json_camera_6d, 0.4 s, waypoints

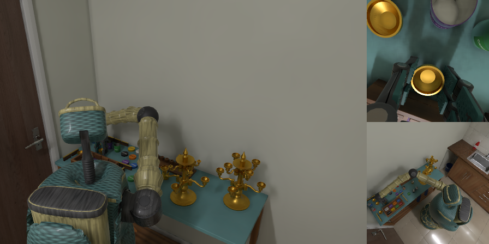R -552 195 2053, -5 89 45, 93 20 -30, 41. Camera 1174, 4 -89 -46
{"arm": {"position": [-0.552, 0.195, 2.053], "rotation": [0.360, -0.410, 0.838, 0.932, 0.203, -0.301], "gripper": 0.041}}

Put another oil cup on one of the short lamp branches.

{"arm": {"position": [-0.539, 0.140, 2.019], "rotation": [0.362, -0.410, 0.837, 0.931, 0.198, -0.305], "gripper": 0.032}}
